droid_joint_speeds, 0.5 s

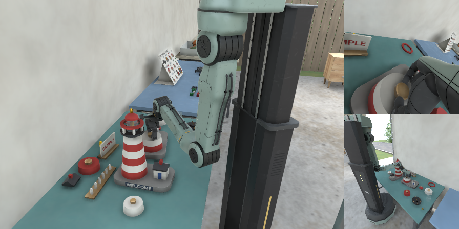R joints 77 -1 110 -7 -73 11, 187 -479 94, 0 0 -100, 4 -100 0, 20, tips 22 29 129, 24 82 130, 8 54 76, -14 52 67. Torso joints 661. Base. Camera 475 758 810, -28 -86 -42, -95 30 1

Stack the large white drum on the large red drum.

[0.00, 0.00, 0.00, 0.00, 0.00, 0.00, 0.79, -0.002, -0.039, 0.012, -0.005, 0.038, 0.014, 0.000, 0.000, 0.000, 0.000, 0.000, 0.000, 0.000, 0.000, 0.000, 0.000]
